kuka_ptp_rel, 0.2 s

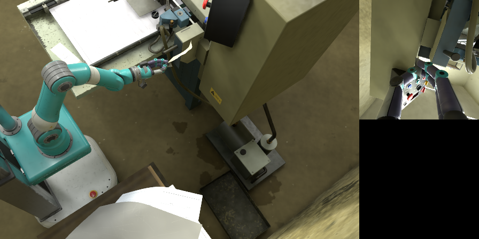R joints 1 19 124 23 -52 -100, 595 -37 950, 98 -14 -15, 9 95 -31, 0, tips 0 -3 123, 10 2 124, -10 4 124. Torso joints 388. Camera 107 -651 2163, 30 28 -91, 81 -58 8

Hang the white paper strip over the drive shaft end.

PTP_REL {A1 -0.01, A2 2.35, A3 0.36, A4 1.56, A5 -7.15, A6 -4.30}
